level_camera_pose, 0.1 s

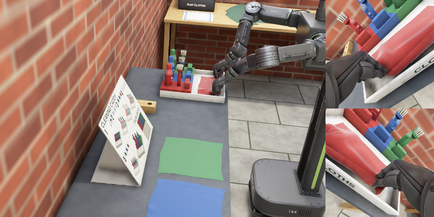R 370 961 2053, 0 100 0, -99 0 13, 0, tips 13 34 106, 21 43 106, 6 45 108, -8 35 48, -18 34 43. L 342 968 1862, 0 100 0, 99 0 -12, 0, tips 12 -39 105, 22 -43 106, 5 -39 105, -8 -35 48, -18 -34 43. Base. Camera 996, 2 50 87, 100 -4 0
R592740763500600500401500513000t500500500i500500500m500500500r500500500l500500500 L586742716500600500599500488000t500500500i500500500m500500500r500500500l500500500 B500500500

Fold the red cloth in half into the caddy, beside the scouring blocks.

Rt504537481i494484492m497481488r499501499 Lt505470483i492518491m498513492r499500500
